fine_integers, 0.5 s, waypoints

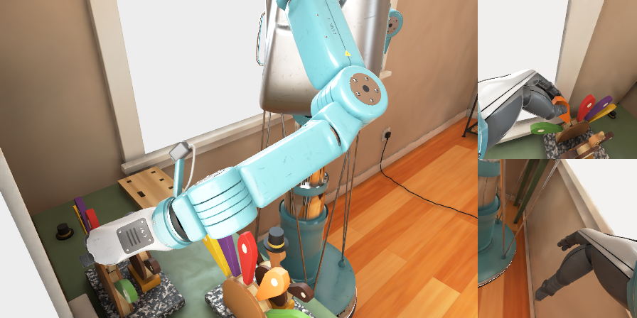R 21 -310 692, 0 0 -100, 96 29 0, 96, tips 15 -12 123, 21 106 124, 4 106 125. L 203 674 975, 66 -39 -64, -52 -86 -1, 7, tips 15 -36 125, 21 -58 126, 4 -58 126. Base. Camera -123 963 1336, 30 -81 -50, -94 -34 -2
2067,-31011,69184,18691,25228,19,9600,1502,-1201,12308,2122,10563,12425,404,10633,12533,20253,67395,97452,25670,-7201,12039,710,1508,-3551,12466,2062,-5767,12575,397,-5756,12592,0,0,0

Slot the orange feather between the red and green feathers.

2090,-31017,69185,18693,25227,20,9600,1500,-1198,12309,2123,10560,12426,403,10630,12534,20614,67181,96748,25715,-7011,12253,0,1622,-4830,12024,2020,-4877,12273,427,-5263,12380,1,-2,0
